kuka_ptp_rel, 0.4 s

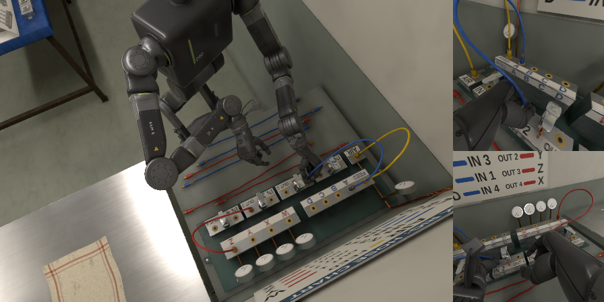R joints 67 40 -93 132 10 -106 158, 444 -136 179, 61 33 -72, 52 -85 5, 13, tips 15 27 124, 15 67 125, 6 43 74, -10 40 66, -22 39 60. L joints 39 3 -51 75 -2 -52 100, 596 -79 69, 32 -63 -71, -89 -45 0, 0, tips 21 -45 120, 17 -51 123, 7 -45 63, -10 -42 56, -22 -42 51. Torso joints 391. Base. Camera 595 -442 1076, -29 24 -93, 76 65 -7

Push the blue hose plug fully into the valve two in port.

R: PTP_REL {A1 0.00, A2 0.01, A3 0.01, A4 -0.06, A5 0.02, A6 0.08, A7 -0.02}
R: GRIP(12.2)
L: PTP_REL {A1 0.04, A2 -0.03, A3 0.00, A4 -0.11, A5 0.03, A6 0.05, A7 -0.01}
L: SET_thumb({thumb_x -3.2, thumb_y 19.1, thumb_z 12.2})
L: SET_index({index_x -4.6, index_y -19.4, index_z 13.3})
L: SET_middle({middle_x 0.0, middle_y 1.0, middle_z 10.1})
L: SET_ring({ring_x 0.5, ring_y 1.5, ring_z 8.1})
L: SET_little({little_x 0.6, little_y 3.0, little_z 7.6})
